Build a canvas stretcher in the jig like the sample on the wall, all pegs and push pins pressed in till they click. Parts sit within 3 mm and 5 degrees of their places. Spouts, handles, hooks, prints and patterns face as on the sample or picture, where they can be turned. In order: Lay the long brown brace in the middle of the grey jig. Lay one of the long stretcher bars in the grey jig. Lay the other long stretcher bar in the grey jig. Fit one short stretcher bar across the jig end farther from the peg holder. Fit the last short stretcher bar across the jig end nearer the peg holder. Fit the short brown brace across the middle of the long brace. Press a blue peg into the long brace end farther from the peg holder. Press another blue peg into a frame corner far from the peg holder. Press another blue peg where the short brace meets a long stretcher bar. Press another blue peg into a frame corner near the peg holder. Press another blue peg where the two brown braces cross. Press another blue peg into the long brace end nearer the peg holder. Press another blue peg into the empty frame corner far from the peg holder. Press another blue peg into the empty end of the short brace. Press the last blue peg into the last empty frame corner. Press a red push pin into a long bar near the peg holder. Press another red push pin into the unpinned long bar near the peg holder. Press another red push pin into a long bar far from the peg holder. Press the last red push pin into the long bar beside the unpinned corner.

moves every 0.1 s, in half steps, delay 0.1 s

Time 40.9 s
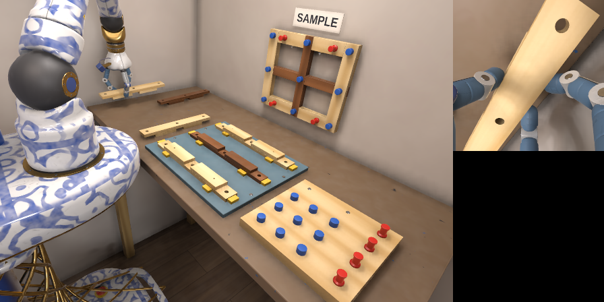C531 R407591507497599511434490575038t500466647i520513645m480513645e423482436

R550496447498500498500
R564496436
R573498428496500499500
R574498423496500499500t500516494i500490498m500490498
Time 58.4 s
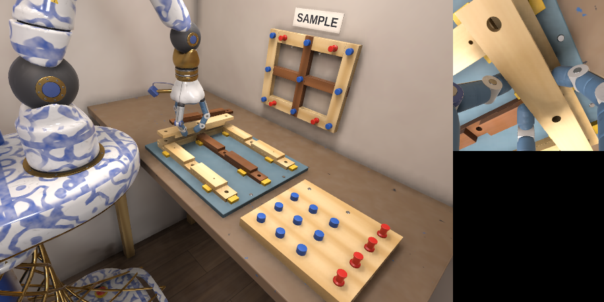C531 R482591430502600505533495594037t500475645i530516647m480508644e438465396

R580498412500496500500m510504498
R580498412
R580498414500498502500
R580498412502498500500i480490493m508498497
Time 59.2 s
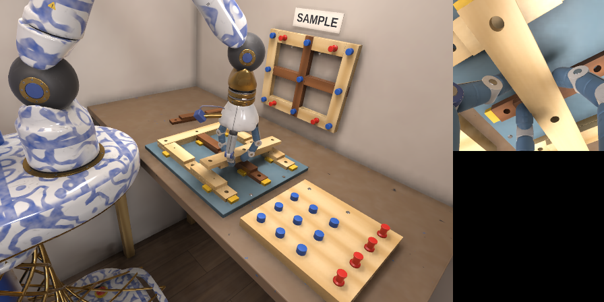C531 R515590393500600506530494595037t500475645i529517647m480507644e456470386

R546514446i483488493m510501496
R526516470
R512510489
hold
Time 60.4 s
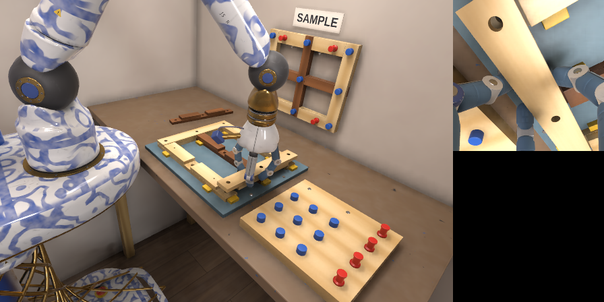C531 R523596382501600508528492596036t500476645i530516647m480507644e465475381

R498518502502500500500
R496516503
R498510502
hold
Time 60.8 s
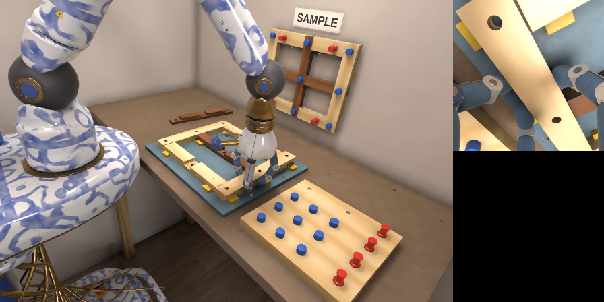C531 R523599383502600509528491595036t500476645i530516647m481507644e467477380

hold
hold
R500500500498500502500t500503499i490494497m504501499
R500500500497500505500t500499500i499500500m501500500
R500500502495500505500i501500500m499501500
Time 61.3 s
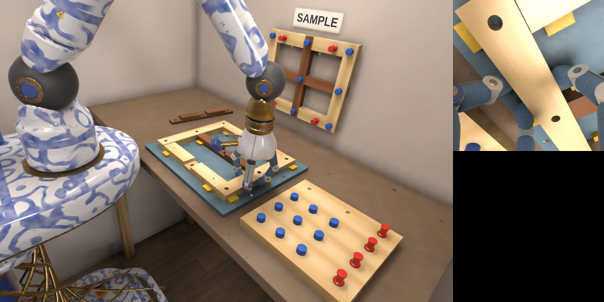C531 R523600383501600509529491595036t500476645i530516647m481507644e467477380

R500500502495500505500t500498500i501500500m498501500
R500498500495500505500t500498500i501500500m498502500
R498496498t500497500i502501500m498502500
R495494497496500503500t500493501i503503499m492507502
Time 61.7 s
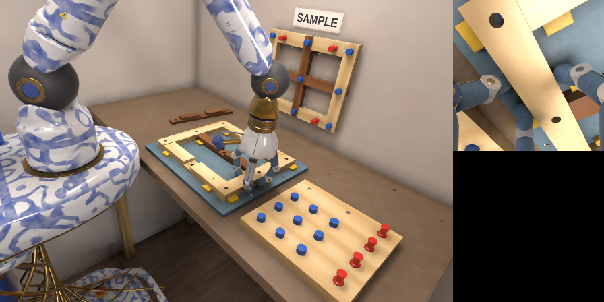C531 R523599383497600506529495596041t500473645i533517648m479507644e469478382

R495494495t500493501i502502499m492508502
R500496498500500500500t500494501i499500499m493508502
Rt500497501i497499500
R500500500i497499500
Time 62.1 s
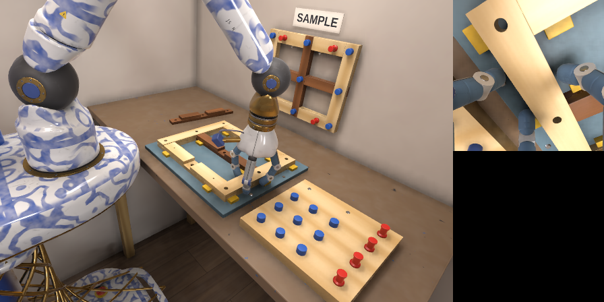C531 R522599382496600504529497596054t500466646i534519647m471515646e468478382

Rm498502501
R498494500t500497500i501501500m495504501
R497468507t500491500i506504500m489507501
R492444520t500486500i511507500m484510500
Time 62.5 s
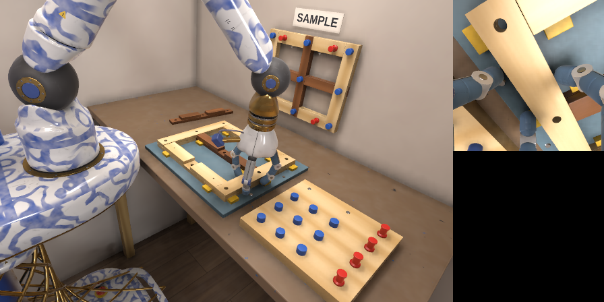C531 R522598382496600505529497596056t500464646i532518647m469517646e468477382

R474452552498502500500t500483500i514508500m485509500
R456478585498504500500t500485500i514508500m488507500
R448494605498506498500
R446498605498506498500
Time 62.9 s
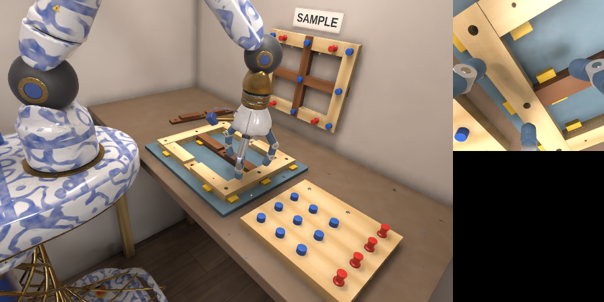C531 R517590392497600504530497595093t500445647i546527647m452528647e459472386

R448500605498506498500
R448500605498506498500
R448500605498506498500
R448500603498506498500
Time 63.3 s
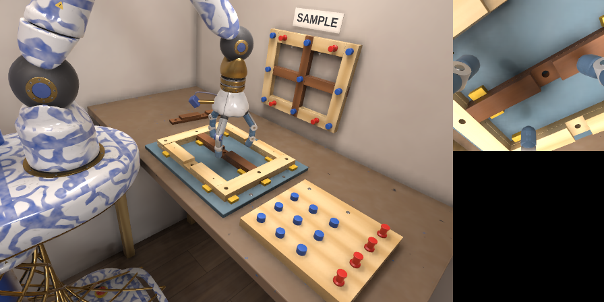C531 R506590414499600502535499594101t500441647i551529647m449529647e452470395

R448500605500506498500
R448500605500506498500
R448500605498506498500
R450500604498506498500
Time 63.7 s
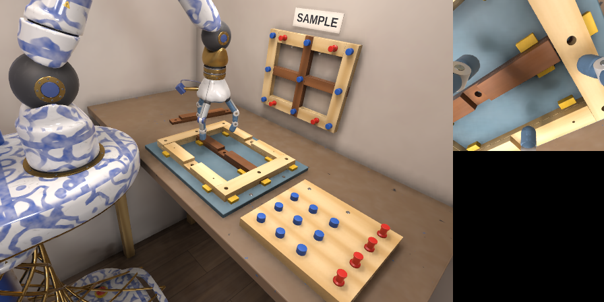C531 R495590436501600500539500592102t500441647i551529647m449529647e448470403

R448498607498506498500
R448500605500506498500
R448500605500506498500
R448500607500506500500e480524559
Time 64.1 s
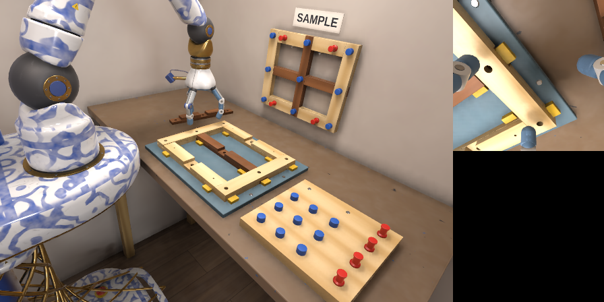C531 R485590458502600498543501590102t500441647i551529647m449529647e444473414

R448502607498504500500
R451508600498504498500
R463524577
R475536548
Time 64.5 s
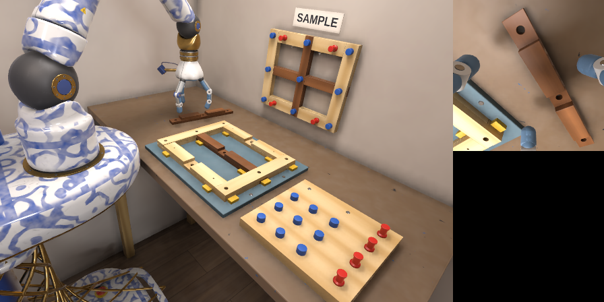C531 R474590480502600496546503589102t500441647i551529647m449530647e440479426

R488526523
R497510507
hold
hold
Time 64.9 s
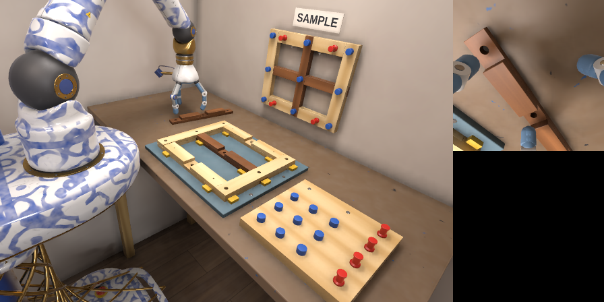C531 R470595487502600496547503588102t500441647i551529647m449530647e440483432

R501514504
R501526506
R503530505
R502522502
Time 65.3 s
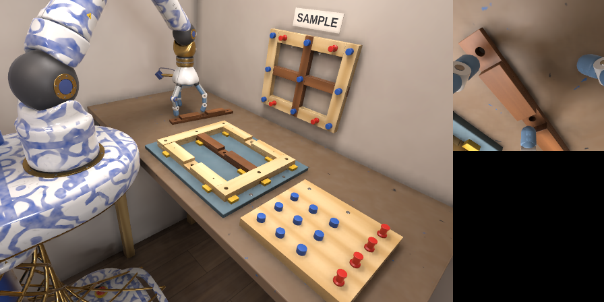C531 R471598487502600496547502588102t500441647i551530647m449530647e441484433

R500512500
R500504498
hold
hold
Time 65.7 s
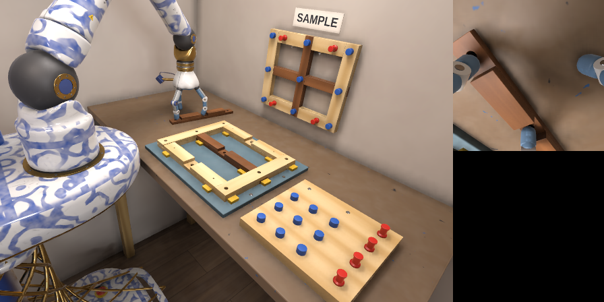C531 R471601488503600496547502588102t500441647i551529647m449530647e441486435

R500502500500498502500t500505500i499499500m502499500
Rt500511500i494496500m507496500
Rt500513500i491495500m510494500
Rt500508500i490495500m511494500
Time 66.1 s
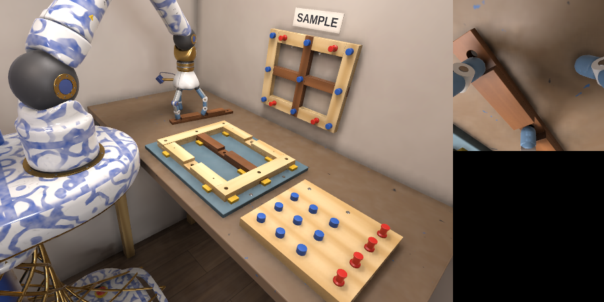C531 R471601488503600497546502589093t500448647i548527647m450529646e441486435

Rt500495500i500500499m501500500
Rt500499500i496498499m506497500
Rt500506499i490494498m512493499
Rt500511499i485491498m517491499
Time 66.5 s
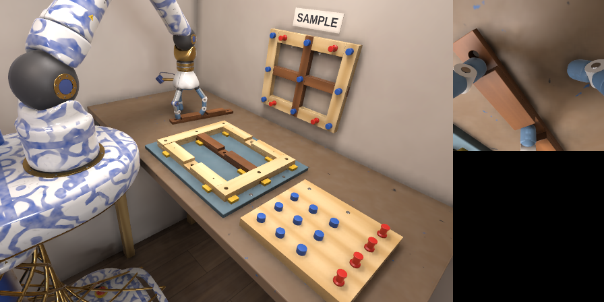C531 R471601488503600497546502589086t500448647i541524646m454526646e441486435

hold
Rt500517498i488493498m521487497
Rt500518497i491495497m520485496
Rt500518497i493496498m519484496
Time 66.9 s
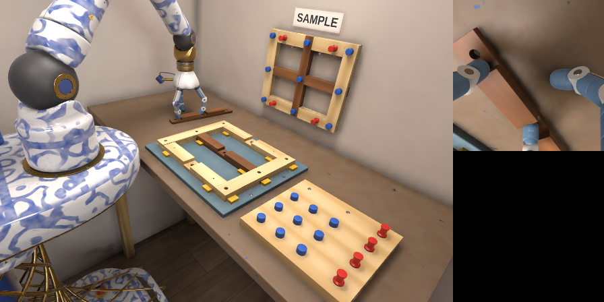C531 R471601488503600497546502589069t500451647i526515644m459528646e441486435

Rt500514498i500500501m514483497
Rt500510499i506503502m510485498
Rt500508499i509505502m507487499
R500502500500500502500t500506500i509505502m504489500
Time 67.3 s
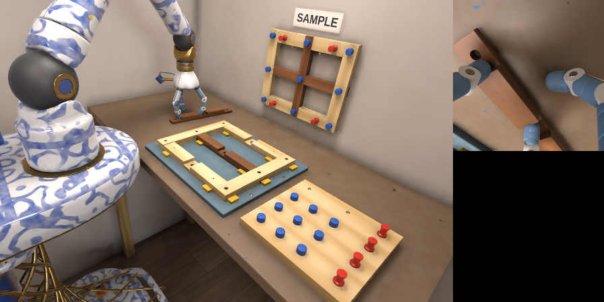C531 R471601488503600497546502589068t500451647i525515644m459528646e441486435

R500498500503500504500t500505500i507504502m504491500
R500492498507500507500t500510499i501500500m508487499
R502486498515500511500t500514498i493496498m514483497
R501484496522500516500t500518497i488494496m518482495
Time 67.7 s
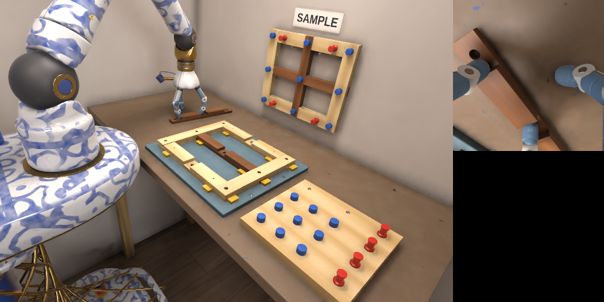C531 R471600488500600500546500589074t500451647i532518646m458527647e442485433

R502484498529500521500m518481495
R500486498531500522500t500516498i496498499m517481496
R500488500533500524500t500511499i501500502m513491498
R500490502533500524500t500509499i505503503m510493499
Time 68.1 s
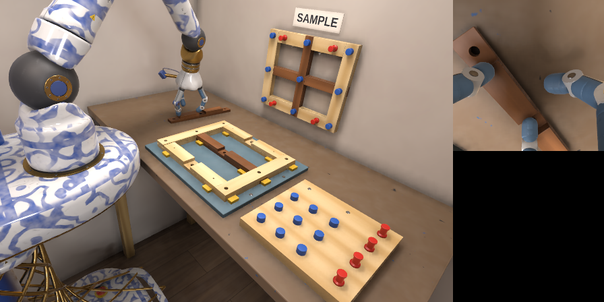C531 R470597488486597520547489588060t500455646i522513643m463523646e450481424

R500492502533500524500t500506499i507504502m507494499
R498494500535500523500t500504499i507504501m503493499
R498494500535500523500t500503500i506503501m502494500
R498494502535500523500t500503500i504502501m501495500
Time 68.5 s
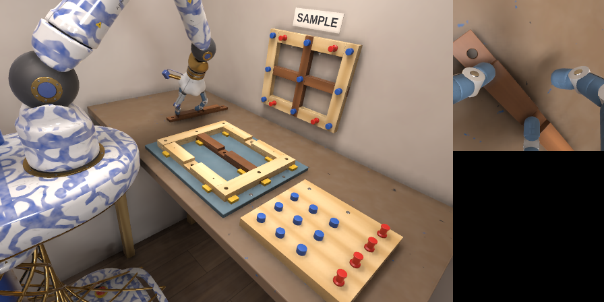C531 R470595489472586542549476583064t500456646i529517645m464525647e463482412

R498498502536500525500t500502500i503502501
R500500500536500525500t500499500i507504501m497500500
R500500500535500523500t500497500i507504501m496502500
R500502500533500524500
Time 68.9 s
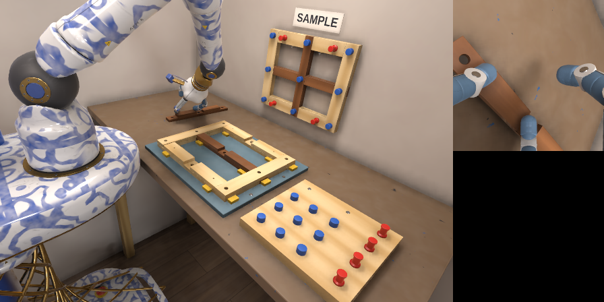C531 R470595490459568561554465576067t500457647i535520647m464521647e480492398

R500504500533500524500m497501500
R502506498533500524500
R504506497531500520500
R502506498524500516500
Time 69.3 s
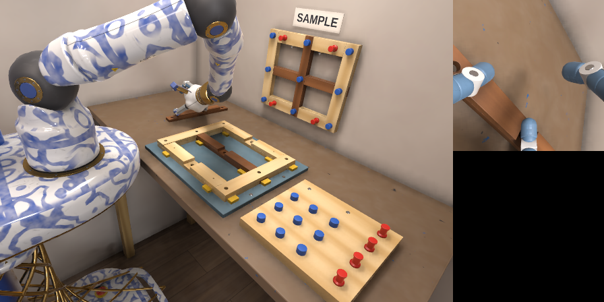C531 R470595490450545574561457567073t500455647i538522647m461523647e494510385

R500506498517500511500
R500506498510500508500
hold
R500504500502500502500t500498500
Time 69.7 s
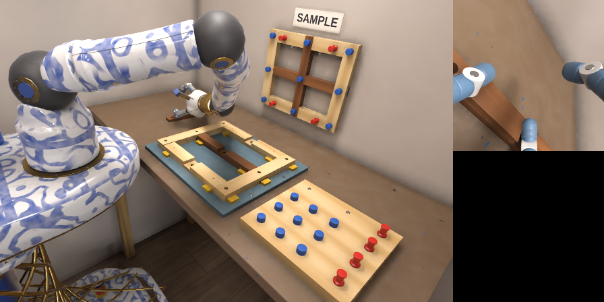C531 R470595489447533578564455562073t500456646i538522647m461524647e498521379

Rm499498500
hold
R498502502498500498500
R498494502495500495500t500497501m499498500
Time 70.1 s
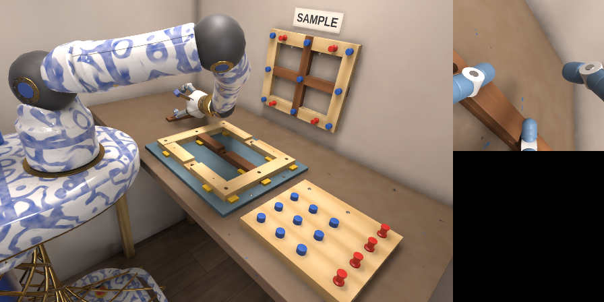C531 R470595489447532579564455562073t500456646i538522647m461523647e499523378

R502486502490500492500
R515486501485500489500t500499500
R531492500481498488500t500501500m501500500
R541496502478498484500m501501500
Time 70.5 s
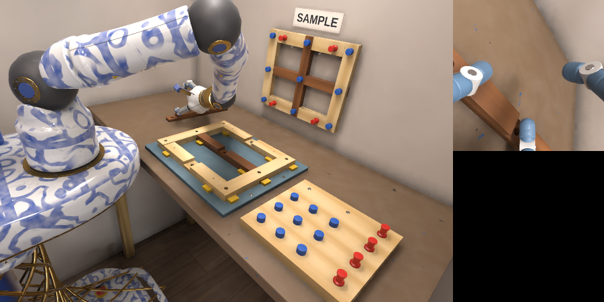C531 R472593489449541576561456565075t500454647i538522647m460522647e496515381

R546500503478498482500t500501500
R546502503478500482500
R541506502481500486500
R529514502488500490500
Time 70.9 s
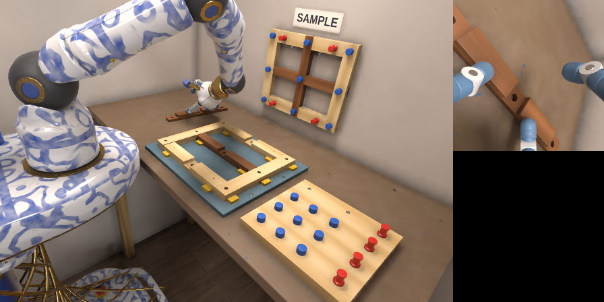C531 R481594490454558568556460572074t500455647i538522647m461523647e490504390

R515520501
R506520501
R500514502
R498508502
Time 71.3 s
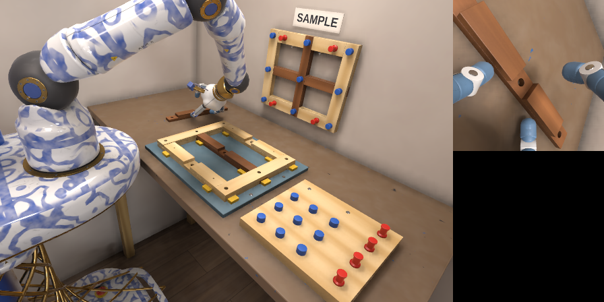C531 R485597490455561565555461574074t500455647i538522647m461523647e490504393

hold
hold
hold
R496498503502500498500
R493496507501500496500
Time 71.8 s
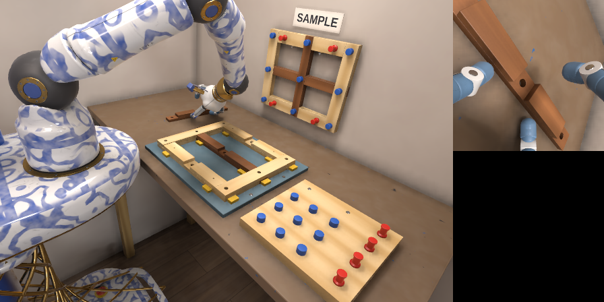C531 R484598490456561566555460574074t500455647i538522647m461523647e490504394

R490492512496500493500
R487488517490500492500
R486486519486500491500
R486484521483500489500
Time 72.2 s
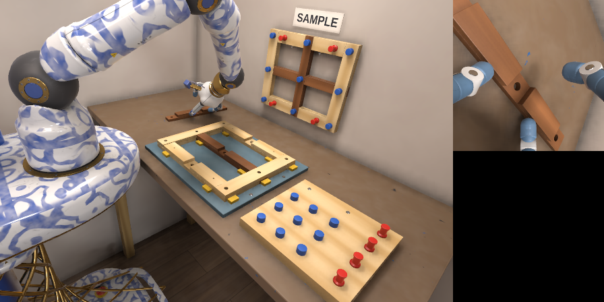C531 R482596493459566563553461575074t500455647i538522647m461523647e487501396

R486484521483500489500
R484484522483500489500
R484488522483500489500
R486492521486500491500
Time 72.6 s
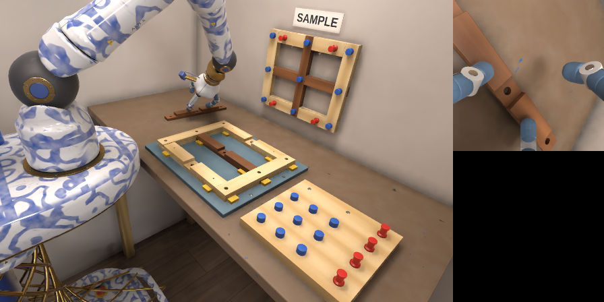C531 R479594497464576555550466580074t500455647i538522647m461523647e479493405

R488494519490500492500
R491496514495500495500
R493498507497500496500
R498500502
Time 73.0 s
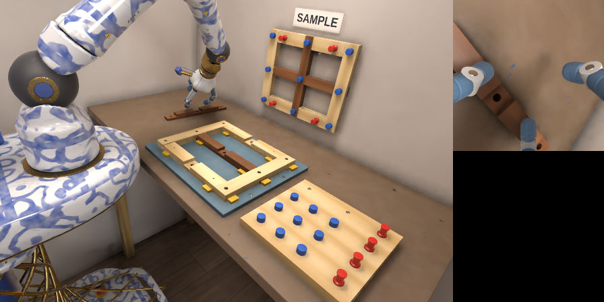C531 R477593501468580550548468582074t500455647i538522647m461523647e473490412

hold
hold
R495500497491500496500t500506500i495497500m505497500
R491498494479500488500t500511500i490494500m510494500
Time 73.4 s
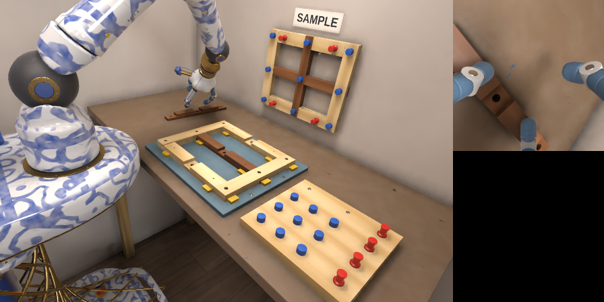C531 R477593501468581549548469582073t500455647i538522647m461522647e472490412

R486496493472500483500t500512500i489494500m510494500
R488496490469500480500t500513500i489493500m511494500
R487498488467500478500t500505499i494496498m506497499
R486498491467500476500t500519493i476486489m524487490
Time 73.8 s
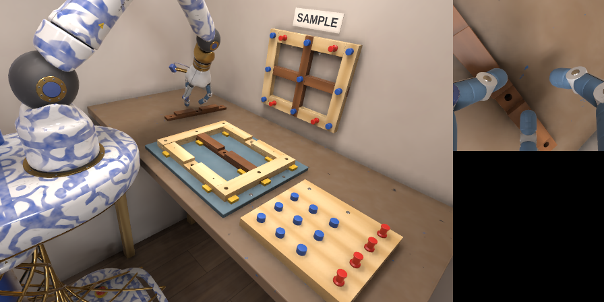C531 R475593498479592533545480587045t500470647i526515647m473516647e461485420

R486500491467502476500t500503500i497499500m503498500
R487500488465502477500t500509497i490494496m510494496
R487502486465500479500t500494503i509505504m492504504
R487504486467500478500i507504503m494503503
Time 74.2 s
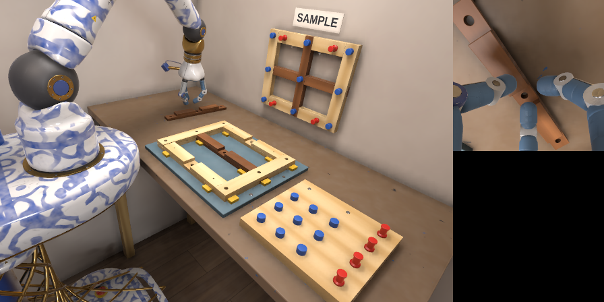C531 R472593496494599510543494590020t500480644i514508643m484509643e448484428

R487506488467500478500
R487508488467500478500
R487510486467500478500
R489508486467500480500
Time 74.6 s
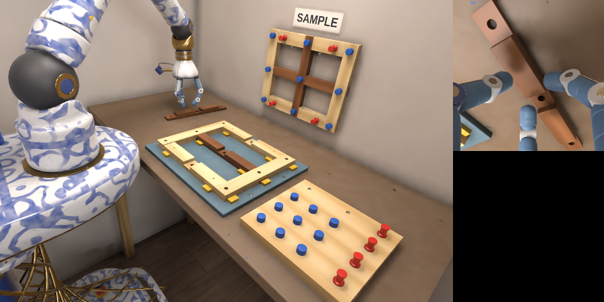C531 R470594492509599487544508590035t500474646i522513647m478513647e439487437

R492506489474500483500
R494504493481500486500
R497502495
R498500498495500497500
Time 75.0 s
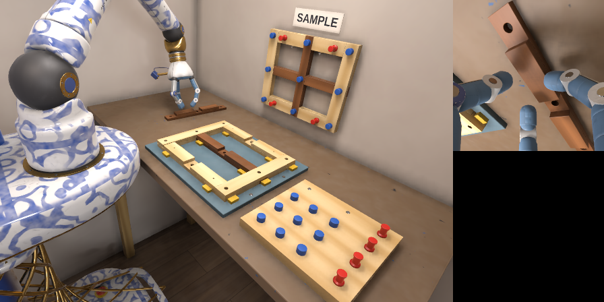C531 R469595490520594471545518587035t500474646i522513647m478513647e433492444

hold
hold
R498512500
R496524501502498500500
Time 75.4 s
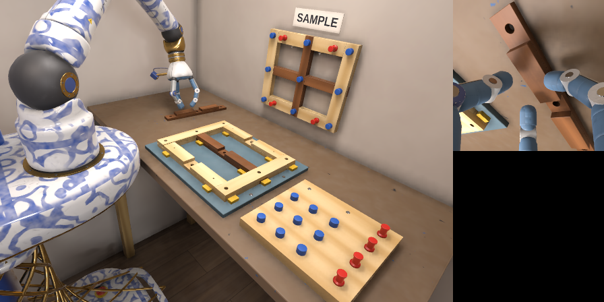C531 R469595490520593470545518587035t500474646i522513647m478513647e432493444

R498528500
R500520500
R500512500
hold
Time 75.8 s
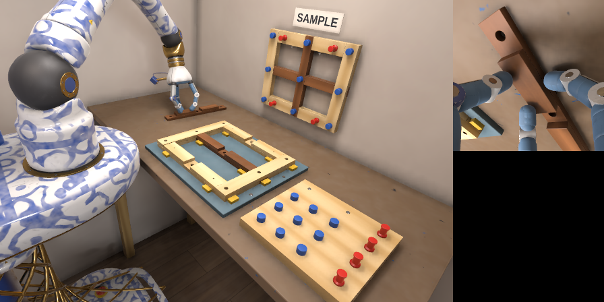C531 R468599490521593471545517588035t500474646i522513647m477512646e432495446

Rm500502501
R500508498
R500508498501500504500
R501506496510500508500
R504504491519502514500m500503501
R505502487526502519500t500501501
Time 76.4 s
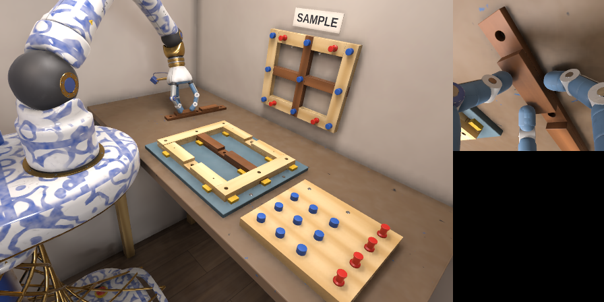C531 R468599490520594473544516588036t500474646i522513647m477512646e433494445

R507502486529500523500
R509504484532500524500m500502502
R511504483532500524500t500498501m499501502
R511506485532500524500m499500502
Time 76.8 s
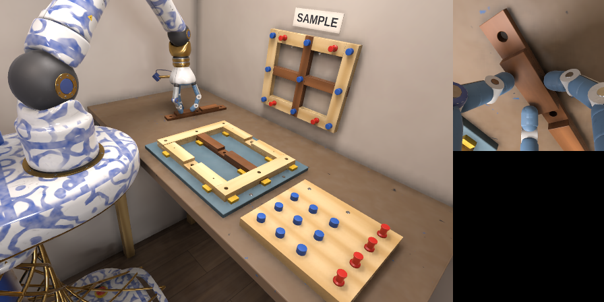C531 R469598488506600492543505590034t500476646i522513647m479514646e440486435

R509506486532500524500t500499500m496499503
R509508484532500524500m494500503
R509508484532500524500
R507510484532500526500m492500503
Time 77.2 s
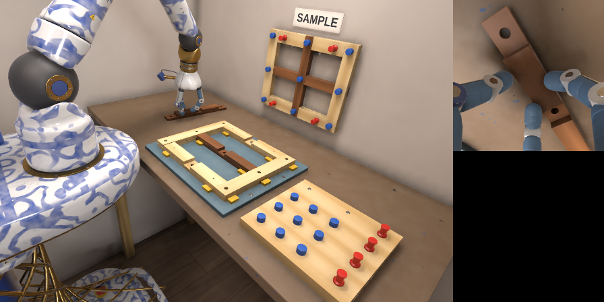C531 R471598486491599514543491590034t500474647i522513647m483516645e450481424

R505510487532500526500m491499503
R506512489532500524500m490499504
R506512489532500524500m489498504
R506514489532498524500m489498504
